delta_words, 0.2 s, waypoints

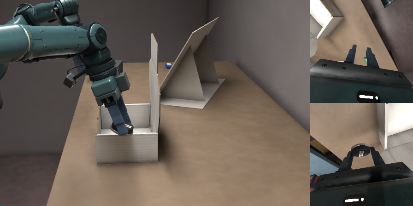R -71 362 949, 34 94 -1, 5 -1 100, 53. L -227 350 1398, 24 97 -9, -68 23 69, 30. Base. Camera 500, 0 31 95, 100 0 0

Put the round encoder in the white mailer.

R left 11 down 1 away 54 cw 2 tipleft 4 close 10 L right 0 B500500500
